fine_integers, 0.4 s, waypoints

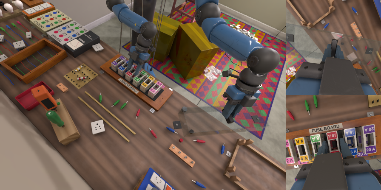R 475 34 923, 37 -21 -91, -49 -87 1, 44. L 710 457 1054, 32 9 -94, 27 -96 0, 18. Base. Camera 1002 107 1529, -53 1 -85, -16 98 11
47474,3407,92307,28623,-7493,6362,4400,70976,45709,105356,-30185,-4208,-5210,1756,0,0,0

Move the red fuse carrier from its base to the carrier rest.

47380,3401,92300,28639,-7496,6374,401,70922,45666,105507,-30176,-4206,-5234,0,-14,-2,1
